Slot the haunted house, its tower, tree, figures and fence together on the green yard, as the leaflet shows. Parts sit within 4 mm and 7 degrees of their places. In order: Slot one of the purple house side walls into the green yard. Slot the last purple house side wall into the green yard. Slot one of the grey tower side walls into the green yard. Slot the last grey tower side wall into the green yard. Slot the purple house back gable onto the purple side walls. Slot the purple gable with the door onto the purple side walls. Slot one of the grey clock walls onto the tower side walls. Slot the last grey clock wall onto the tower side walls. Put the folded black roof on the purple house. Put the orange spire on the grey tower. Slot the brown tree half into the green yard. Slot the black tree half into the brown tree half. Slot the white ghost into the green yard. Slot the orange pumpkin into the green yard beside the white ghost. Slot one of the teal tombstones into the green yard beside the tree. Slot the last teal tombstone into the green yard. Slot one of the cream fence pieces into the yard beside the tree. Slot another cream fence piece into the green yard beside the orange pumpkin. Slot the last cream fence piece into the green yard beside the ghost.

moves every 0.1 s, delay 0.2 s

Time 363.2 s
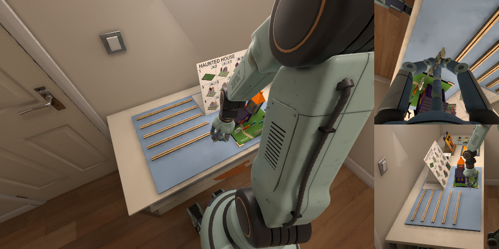C554 R544650341500600498456502590001t500490647i506505646m494504646e540512298

R552510511
R551511511499500499500
R546512510
R537513508
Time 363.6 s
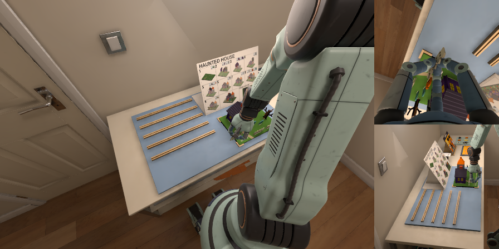C554 R567654345500600497456503590001t500490647i506505646m494504646e549516306

R521513504
R507512502
R500507500
R499503500500500499500
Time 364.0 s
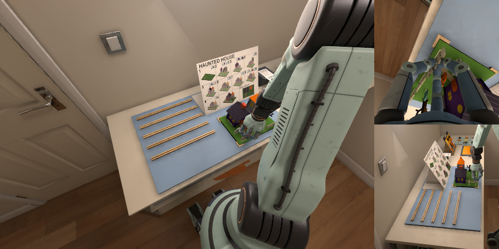C554 R577659347501600497456503590001t500490647i506505646m494504646e555520311

hold
R500500500
R500500500
R502503503501500500500
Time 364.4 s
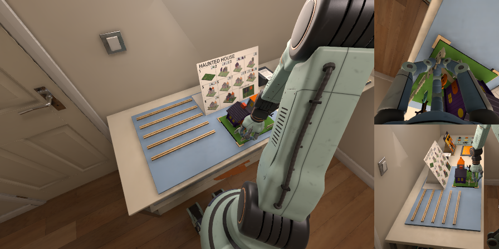C554 R577660347502600497456503590001t500490647i506505646m494504646e555521312

R503505505502500501500
R502505504
R500504502
R500504500
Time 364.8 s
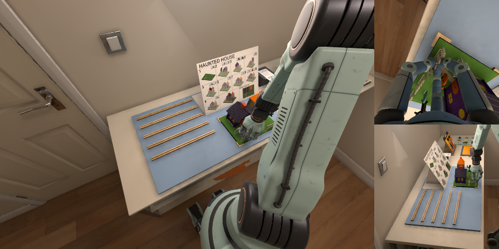C554 R578662348501600499457502590001t500490647i506505646m494504646e556522313

R500504500
R500505500
R500505500
R500503500
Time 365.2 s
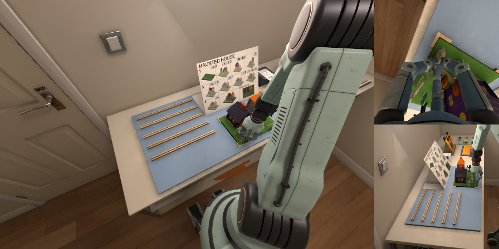C554 R578664348501600499456502590000t500490647i506505646m494504646e557523315

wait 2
Rt500505498i495496497m505497497
R500499500t500501500i499500500m501500500
Rt500498500i502501500m498501500
R500499500t500496500i504502500m497502500
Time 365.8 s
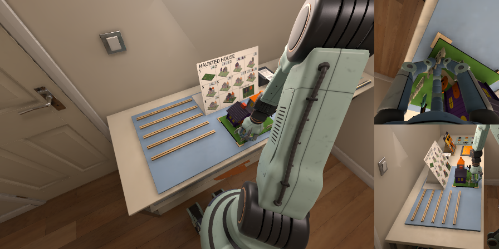C554 R578664348501600499456502590002t500489647i507505647m494505646e557523315

R500497500t500490499i510505499m491505499
R500493500t500478499i519510500m481510500
R501490498t500471500i527515501m472515501
R502487496t500477500i523513501m476512501
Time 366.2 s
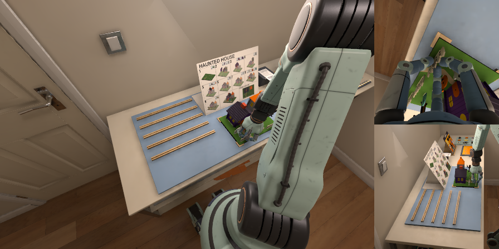C554 R578663348501600499456501590024t500477647i516510646m485510646e557522314

R505482496t500488500m485508500
R509476496
R515468494
R521461492501500500500
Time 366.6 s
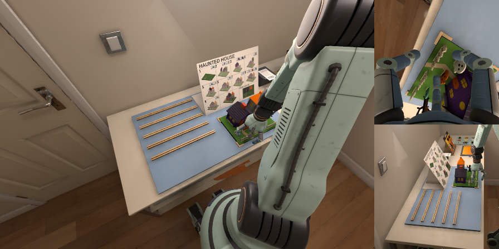C554 R580655346501600499456501590073t500455647i538522647m462522647e556518307

R525457491
R525458490
R523463491500500501500
R520471493
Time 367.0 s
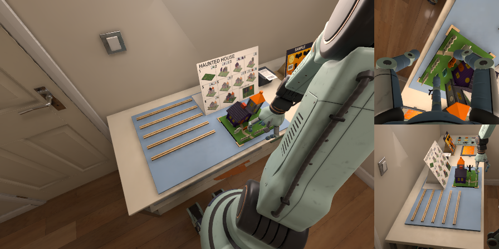C554 R590637342501600500456500590074t500455647i539523647m461523647e554510294

R515482495
R509493497
R505498499
hold
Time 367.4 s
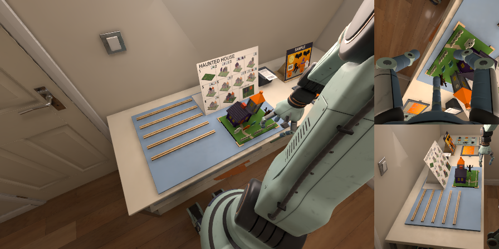C554 R597628340500600500456500590074t500455647i539523647m461523647e554508289

R500500500
hold
hold
hold
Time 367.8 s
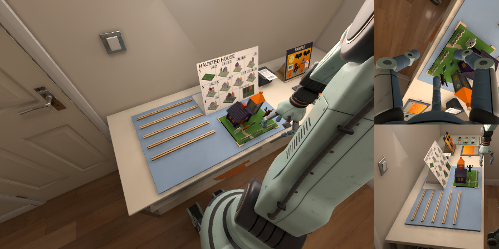C554 R597628340500600500456500590074t500455647i539523647m461523647e554508289

hold
hold
hold
hold
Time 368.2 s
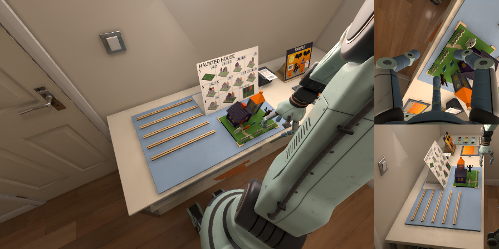C554 R597628340500600500456500590074t500455647i539523647m461523647e554508289

hold
hold
hold
hold
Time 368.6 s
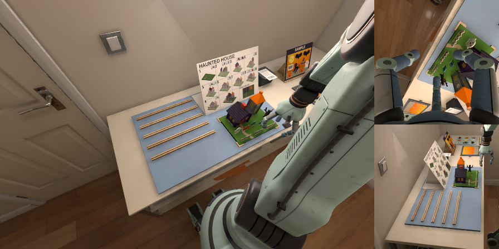C554 R597628340500600500456500590074t500455647i539523647m461523647e554508289

done
